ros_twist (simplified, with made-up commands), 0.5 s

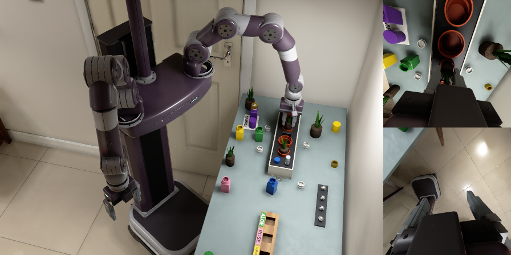R 300 -404 1053, 0 0 -100, 0 -100 0, 94. L 379 420 911, 0 0 -100, 86 50 0, 31. Base. Camera 1060 -754 2210, -53 47 -71, 70 72 -5

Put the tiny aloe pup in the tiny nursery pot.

right_twist: {linear: {x: 0.000, y: 0.000, z: 0.000}, angular: {x: 0.00, y: 0.00, z: 0.00}}
right_gripper: {position: 0.094}
left_twist: {linear: {x: 0.000, y: 0.000, z: -0.024}, angular: {x: 0.00, y: 0.00, z: 0.00}}
left_gripper: {position: 0.028}
cmd_vel: {linear: {x: 0.000, y: 0.000}, angular: {z: 0.000}}
